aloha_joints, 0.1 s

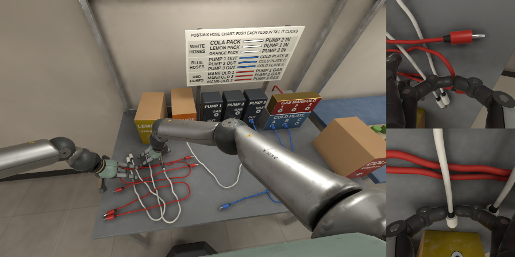R joints 69 -9 -105 47 -50 -16 36, 616 119 1, 29 15 -94, -30 95 6, 8, tips 0 -13 127, 23 103 129, 0 12 130, -23 99 132. L joints 81 59 -114 103 -45 -10 40, 500 289 42, 17 -19 -97, 0 98 -20, 0, tips 0 12 131, 23 -78 145, 0 -3 133, -23 -78 145. Torso joints 816. Base. Camera 133 -8 741, 66 -9 -75, -13 -99 0
[1.419, 1.024, -1.996, 1.800, -0.778, -0.167, 0.705, 0.00, 0.000, 0.012, 0.131, 0.023, -0.078, 0.145, 0.000, -0.003, 0.133, -0.023, -0.078, 0.145, 1.213, -0.156, -1.827, 0.819, -0.880, -0.283, 0.635, 0.06, 0.000, -0.013, 0.127, 0.023, 0.103, 0.129, 0.000, 0.012, 0.130, -0.023, 0.099, 0.132, 0.816, 0.000, 0.000, 0.000]

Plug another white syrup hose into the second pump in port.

[1.419, 1.024, -1.995, 1.798, -0.779, -0.165, 0.705, 0.00, 0.000, -0.012, 0.111, 0.023, -0.078, 0.145, 0.000, 0.029, 0.100, -0.023, -0.078, 0.144, 1.208, -0.163, -1.829, 0.800, -0.874, -0.273, 0.626, 0.02, 0.000, -0.012, 0.127, 0.023, 0.103, 0.129, 0.000, 0.007, 0.127, -0.023, 0.102, 0.129, 0.816, 0.000, 0.000, -0.001]
